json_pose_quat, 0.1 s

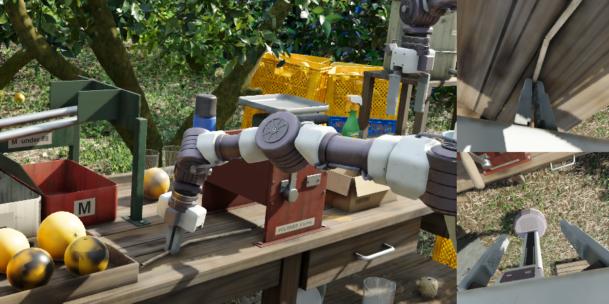R 418 -156 1206, 0 0 -100, 0 -100 0, 104. L 724 274 817, 17 6 -98, -94 -29 -18, 6. Camera -446 1192 1461, 71 -66 -25, -66 -75 8
{"right": {"position": [0.418, -0.156, 1.206], "rotation": [0.000, -1.000, 0.000, 0.001], "gripper": 0.104}, "left": {"position": [0.724, 0.274, 0.817], "rotation": [0.075, -0.802, 0.590, -0.054], "gripper": 0.006}}

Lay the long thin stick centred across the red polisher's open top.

{"left": {"position": [0.724, 0.274, 0.826], "rotation": [0.074, -0.802, 0.590, -0.053], "gripper": 0.000}}
